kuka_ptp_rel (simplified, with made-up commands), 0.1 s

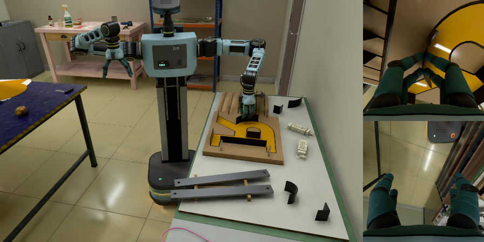R joints 128 73 -94 124 -61 110 146, 337 -269 326, 0 0 -100, 0 100 0, 112, tips 19 -66 131, 19 66 131, -19 66 131, -19 -66 131. L joints 89 86 -101 113 -95 78 34, 395 395 75, 0 0 -100, 99 11 0, 0, tips 18 8 130, 19 -6 130, -19 -6 131, -19 8 131. Torso joints 698. Base. Camera 1653 -3 794, -86 3 -50, 6 100 -3

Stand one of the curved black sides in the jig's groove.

; hold
